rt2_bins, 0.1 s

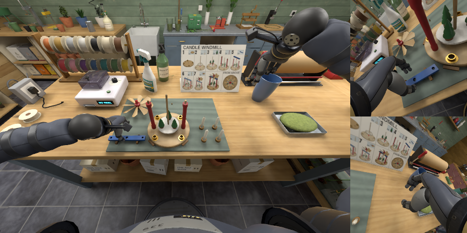R 548 -358 260, 0 0 -100, 87 -50 0, 35, tips 15 22 124, 24 72 125, 6 72 125, -10 41 66, -21 39 59. L 436 213 67, 0 0 -100, -100 4 0, 42, tips 15 -18 125, 24 -75 126, 6 -75 126, -10 -40 66, -21 -39 59. Base. Head -3 49. Camera 128 -3 523, 66 -3 -75, -5 -100 0

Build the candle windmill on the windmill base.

0 128 128 128 128 128 128 161 128 128 128 128 128 128 128 128 128 128 128 128 128 128 128 128 129 125 128 128 128 143 128 128 128 128 128 128 128 128 128 128 128 128 128 128 128 128 128 128 128 128
